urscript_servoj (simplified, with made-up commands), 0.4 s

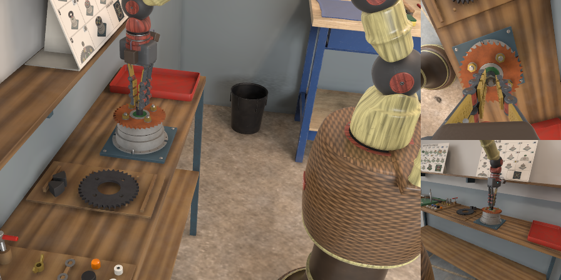R joints 4 29 25 72 3 54 -79, 690 -13 148, 1 1 -100, 96 -29 1, 18. Torso joints 247. Base. Camera 373 1166 800, 7 -84 -54, -99 -12 6
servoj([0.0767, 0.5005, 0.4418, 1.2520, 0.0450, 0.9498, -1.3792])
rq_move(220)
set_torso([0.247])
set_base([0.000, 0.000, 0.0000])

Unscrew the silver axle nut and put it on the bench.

servoj([0.0758, 0.5016, 0.4411, 1.2510, 0.0400, 0.9572, -2.1572])
rq_move(231)
set_base([0.000, 0.000, 0.0002])
